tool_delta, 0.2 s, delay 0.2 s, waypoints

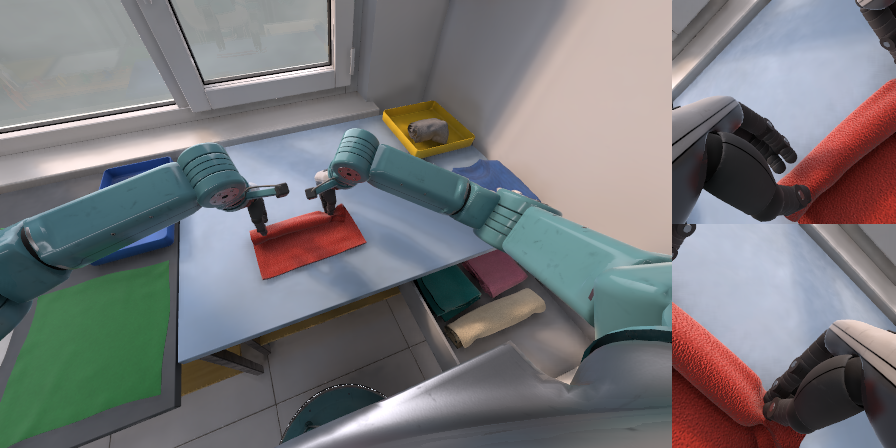R -19 473 386, 1 99 -16, -39 15 91, 0, tips 14 37 125, 20 44 124, 4 49 126. L -166 446 318, 11 98 -17, 29 -20 -94, 24, tips 15 -27 124, 21 -67 125, 4 -66 125. Base. Head -20 54. Camera 1205, 0 81 58, 100 0 0

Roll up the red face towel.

R499500503501500500500t503517494i500495498m501494497 L501482505493500500499t500501500i500500500 B500500500 E503498
